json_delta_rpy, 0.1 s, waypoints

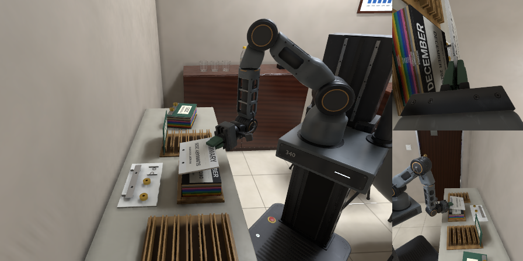R 377 -260 135, 99 -8 -14, 13 -12 98, 5. Base. Camera 908 212 569, -61 -64 -46, -72 70 -1

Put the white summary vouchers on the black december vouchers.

{"arm": {"position": {"x": -4.8, "y": 2.3, "z": -4.2}, "rotation": {"roll": -1.0, "pitch": -1.2, "yaw": 0.2}, "grip": 0.00}}
